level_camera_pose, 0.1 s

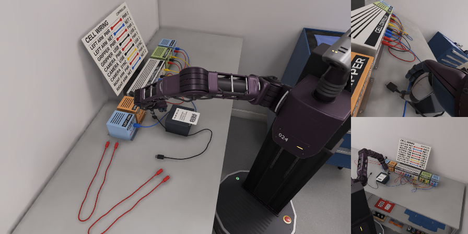R -88 764 745, -10 99 10, 71 0 70, 30, tips 13 18 104, 20 61 105, 6 60 105, -8 34 56, -18 33 50. Base. Camera 831, 0 73 68, 100 0 0
R478691436490599510571500570030t500500500i500500500m500500500r500500500l500500500 B500500500

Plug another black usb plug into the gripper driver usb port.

R477692437494599509574499567030r500500499
